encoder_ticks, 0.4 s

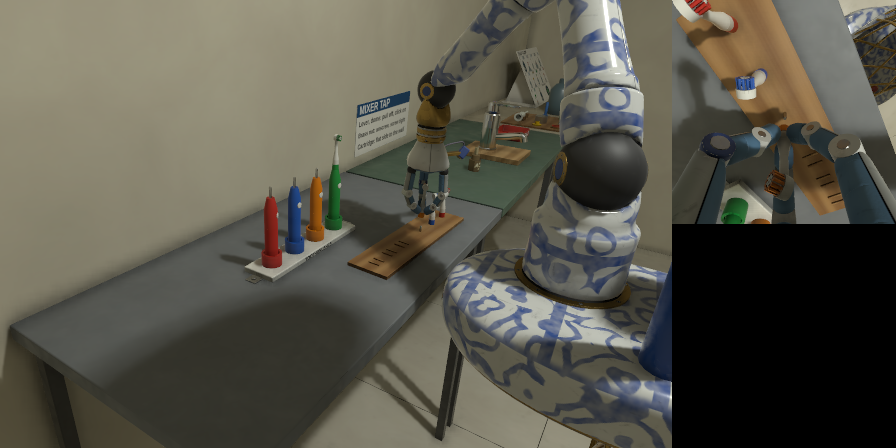R joints 64 30 35 120 -27 38 -127, 383 -226 868, 0 0 -100, -44 90 -1, 8, tips 0 -12 146, 10 5 147, -10 6 146. Torso joints 514. Base. Camera 41 739 1274, 46 -79 -41, -86 -51 4
2775,2384,2441,3409,1742,2482,600,8,0,-12,146,10,5,147,-10,6,146,514,0,0,2048

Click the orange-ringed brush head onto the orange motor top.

2729,2288,2439,3348,1864,2611,803,0,0,-4,142,-1,-1,140,1,0,140,514,0,0,2048
